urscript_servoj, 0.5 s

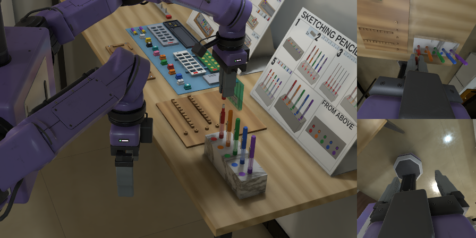R joints 155 59 55 130 -16 -110 96, 341 -202 246, 0 0 -100, 0 -100 0, 94. L joints 113 41 77 88 -35 -114 105, 545 194 191, 0 0 -100, 36 -93 0, 10. Torso joints 650. Base. Camera 442 -1065 953, -1 83 -56, 100 2 2
servoj([2.7071, 1.0318, 0.9665, 2.2625, -0.2861, -1.9269, 1.6829]) # right
rq_move(0) # right
servoj([1.9688, 0.7131, 1.3523, 1.5389, -0.6186, -1.9933, 1.8289]) # left
rq_move(228) # left
set_torso([0.650])
set_base([0.000, 0.000, 0.0000])

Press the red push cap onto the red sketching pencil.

servoj([2.7070, 1.0329, 0.9665, 2.2627, -0.2862, -1.9267, 1.6825]) # right
servoj([1.9907, 0.6788, 1.3467, 1.5288, -0.5918, -1.9980, 1.8446]) # left
rq_move(255) # left
set_base([0.000, 0.000, -0.0005])
